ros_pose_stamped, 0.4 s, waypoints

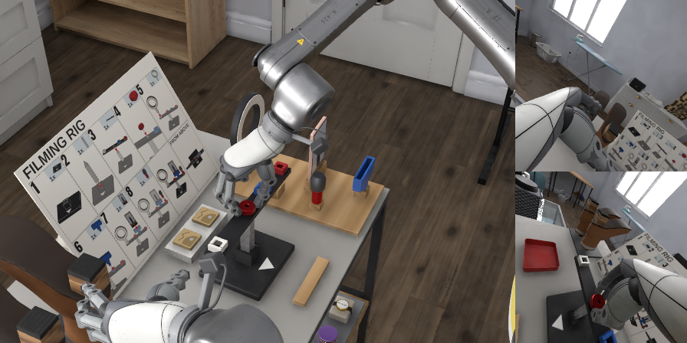R 605 -19 156, 0 0 -100, 80 60 0, 23, tips 15 30 134, 25 70 135, 7 69 135, -11 44 69. L 618 347 331, 45 -78 -43, -83 -54 12, 104, tips 9 10 133, 25 -112 135, 6 -113 135, -11 -113 131. Base. Camera 249 893 1072, 26 -71 -65, -94 -34 0
right_pose: {position: {x: 0.6046, y: -0.0186, z: 0.1555}, orientation: {x: 0.445, y: 0.896, z: -0.001, w: 0.002}}
right_gripper: {position: 0.0233}
right_thumb: {thumb_x: 0.0152, thumb_y: 0.0302, thumb_z: 0.1340}
right_index: {index_x: 0.0250, index_y: 0.0700, index_z: 0.1353}
right_middle: {middle_x: 0.0069, middle_y: 0.0693, middle_z: 0.1347}
right_ring: {ring_x: -0.0107, ring_y: 0.0437, ring_z: 0.0694}
left_pose: {position: {x: 0.6179, y: 0.3470, z: 0.3306}, orientation: {x: 0.759, y: -0.373, z: 0.443, w: 0.299}}
left_gripper: {position: 0.1037}
left_thumb: {thumb_x: 0.0088, thumb_y: 0.0099, thumb_z: 0.1331}
left_index: {index_x: 0.0249, index_y: -0.1125, index_z: 0.1348}
left_middle: {middle_x: 0.0065, middle_y: -0.1126, middle_z: 0.1353}
left_ring: {ring_x: -0.0114, ring_y: -0.1132, ring_z: 0.1313}
base: {forward: 0.0000, left: 0.0000, turn_left: 0.000}

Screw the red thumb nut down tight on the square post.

right_pose: {position: {x: 0.6042, y: -0.0174, z: 0.1554}, orientation: {x: 0.740, y: 0.672, z: -0.001, w: -0.003}}
right_gripper: {position: 0.0069}
right_thumb: {thumb_x: 0.0162, thumb_y: 0.0442, thumb_z: 0.1300}
right_index: {index_x: 0.0250, index_y: 0.0630, index_z: 0.1333}
right_middle: {middle_x: 0.0069, middle_y: 0.0633, middle_z: 0.1327}
right_ring: {ring_x: -0.0107, ring_y: 0.0437, ring_z: 0.0654}
left_pose: {position: {x: 0.6172, y: 0.3475, z: 0.3302}, orientation: {x: 0.758, y: -0.373, z: 0.443, w: 0.300}}
left_middle: {middle_x: 0.0065, middle_y: -0.1125, middle_z: 0.1353}
base: {forward: -0.0001, left: -0.0001, turn_left: 0.000}
